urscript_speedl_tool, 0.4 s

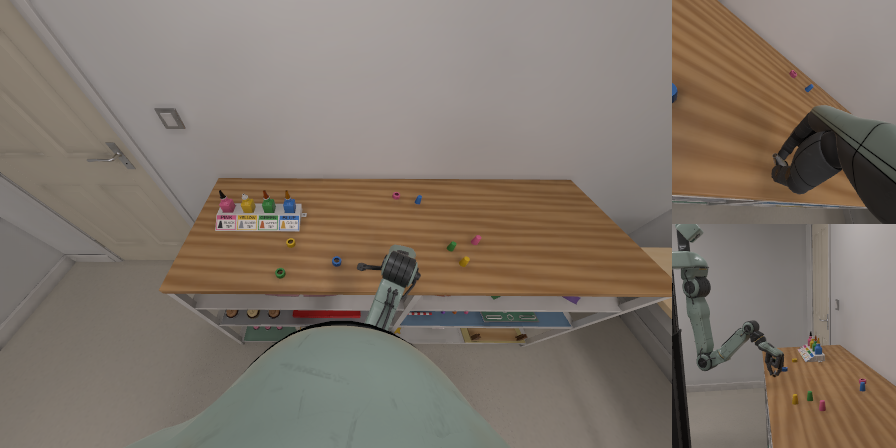R 200 703 365, 11 99 -5, 37 0 93, 3, tips 20 40 148, 22 70 150, 8 54 76, -13 52 68. Base. Head 5 50. Camera 758, 0 77 64, 100 0 0

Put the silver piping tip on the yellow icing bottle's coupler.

speedl(in_tool([0.035, 0.016, -0.005, 0.00, 0.75, -0.01]), a=5)
rq_move(255)
set_thumb([-0.003, -0.021, 0.007])
set_index([-0.003, 0.016, 0.006])
set_middle([0.000, 0.000, 0.000])
set_ring([0.000, 0.000, 0.000])
set_base([0.000, 0.000, 0.000])
set_head([0.00, 0.00])
